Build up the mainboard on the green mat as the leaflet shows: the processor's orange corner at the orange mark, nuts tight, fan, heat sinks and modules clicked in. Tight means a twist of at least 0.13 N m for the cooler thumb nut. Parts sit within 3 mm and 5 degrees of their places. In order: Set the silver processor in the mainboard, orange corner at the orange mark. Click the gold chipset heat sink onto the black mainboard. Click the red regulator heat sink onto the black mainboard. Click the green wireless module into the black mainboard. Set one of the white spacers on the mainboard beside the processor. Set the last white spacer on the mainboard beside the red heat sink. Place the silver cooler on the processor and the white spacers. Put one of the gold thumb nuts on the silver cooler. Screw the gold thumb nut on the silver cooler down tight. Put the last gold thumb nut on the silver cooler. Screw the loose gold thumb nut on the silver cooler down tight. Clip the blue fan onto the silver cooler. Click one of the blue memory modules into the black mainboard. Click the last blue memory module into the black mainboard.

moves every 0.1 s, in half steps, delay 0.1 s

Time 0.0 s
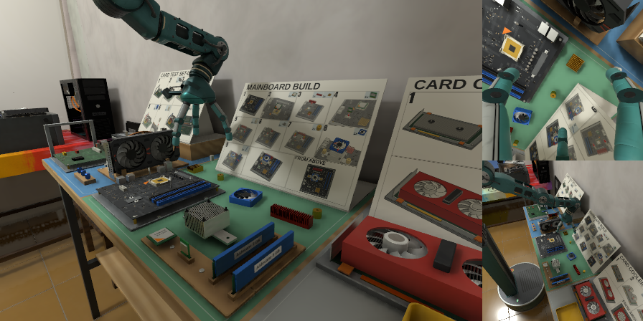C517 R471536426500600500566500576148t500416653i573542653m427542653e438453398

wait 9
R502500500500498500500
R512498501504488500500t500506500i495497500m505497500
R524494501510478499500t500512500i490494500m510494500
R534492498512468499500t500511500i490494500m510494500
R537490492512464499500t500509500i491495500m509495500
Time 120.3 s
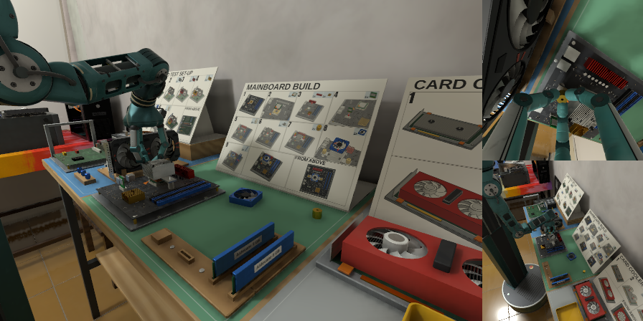C517 R437550411502600493571494430013t500485652i512507652m487508652e414496346

Rm507494496
Rm507494496
Rm507493496
Rm507493496
Rt500505498i496498498m506495497
Rt500502499i499499499m502498499
Rt500499500i501500500m499500500
Rt500498500i501501500m499501500
Ri501501500m499501500
hold
R500498500
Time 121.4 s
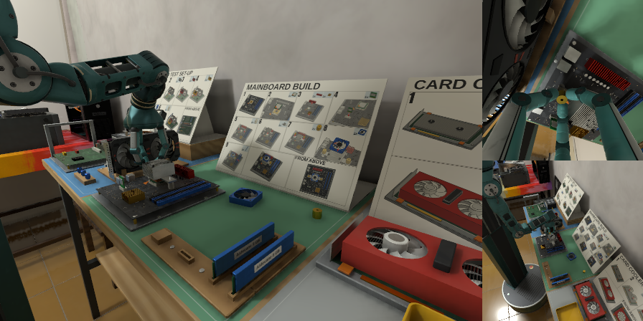C517 R437551411502600493571494430017t500483652i513508652m485509652e414496346

R500484500
R498468500
R498458502
R498456502t500499500i501501500
R500470502
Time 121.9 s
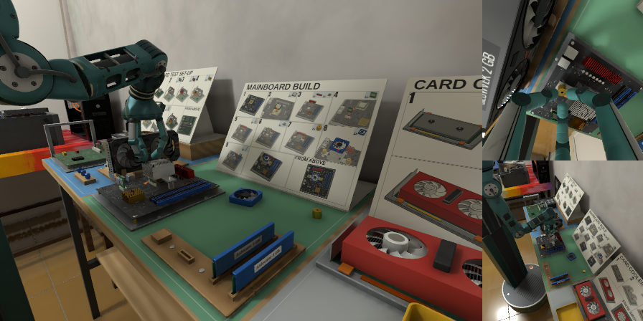C517 R437544411502600494571494430017t500483652i514508652m485509652e415496346

Ri502501501
Rm499500500
hold
R500496500t500497500i503502500m497502500
R500478502504500500500t500491500i508504500m492504500
R502456504510498499500t500486500i512507500m488507500
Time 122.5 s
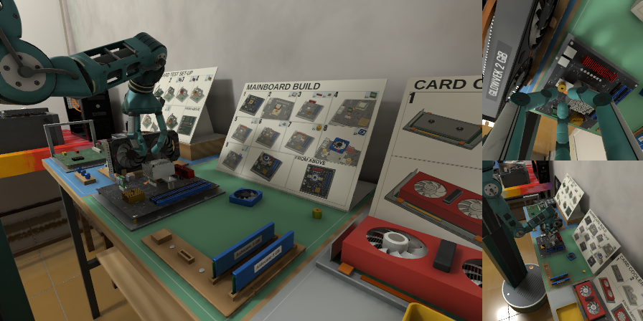C517 R437541411501600493571494430020t500482652i516509653m484509652e415496347

R504430502516498496500t500483500i515509500m485509500
R506412499519498494500t500482500i516509500m484509500
R509402495521498492500t500482500i517510500m483510500
R515402490523498487500t500482500i517510500m483510500
R526408483520502484500t500482500i517510500m483510500
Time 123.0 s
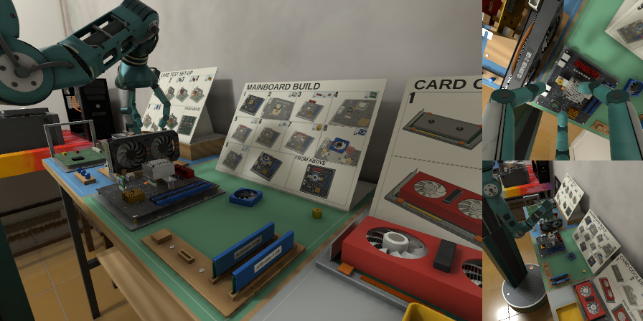C517 R438522412506599508572501431066t500458652i536521653m464521653e415496346

R535426474516504484500t500482500i516509500m484509500
R534482460501506492500t500482500i516509500m484509500
R525540451486506500500t500482500i516509499m484509499
R515580452479506506500t500486500i515509499m485509499
R508594461479502508500t500489500
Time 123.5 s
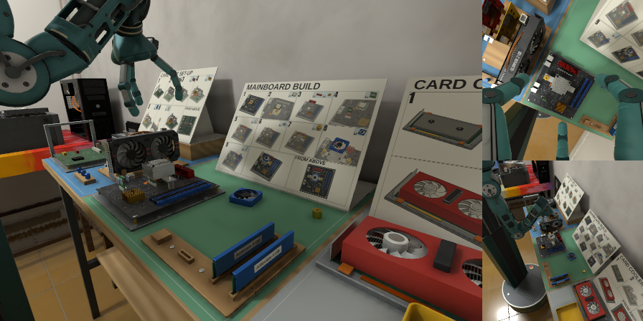C517 R446512404515598515570500429123t500429653i560535653m440535653e415496343

R505598469479500508500
R501600474481498508500m498501500
R499596476485498508500
R499590476487498506500
R502572482492498503500
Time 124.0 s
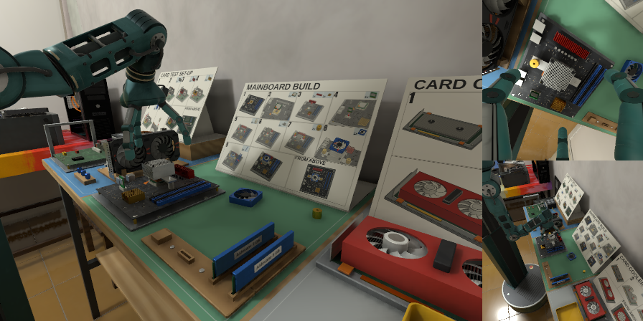C517 R447535396508600498570493429146t500418653i570541652m429541652e411497338

R505552489
R504528496
hold
R500500500
hold
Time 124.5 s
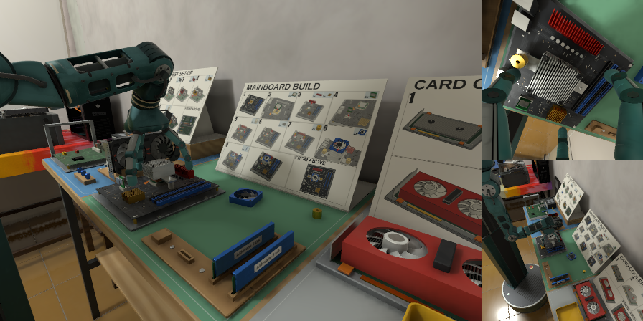C517 R447549392506600494571491430147t500418652i570541652m429541652e410497337

R500500502
R505500509
R510498519
R509498525
R505500526
R513500525
